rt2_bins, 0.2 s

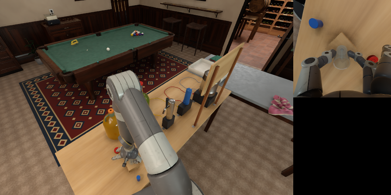R 444 62 65, 0 0 -100, 64 77 0, 33, tips 0 -30 175, 30 119 162, 0 26 177, -30 119 162. Base. Camera 17 125 1028, 68 -29 -67, -39 -92 0

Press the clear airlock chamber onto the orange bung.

0 128 128 141 128 128 128 224 128 129 128 128 123 132 128 128 128 128 123 132 128 128 128
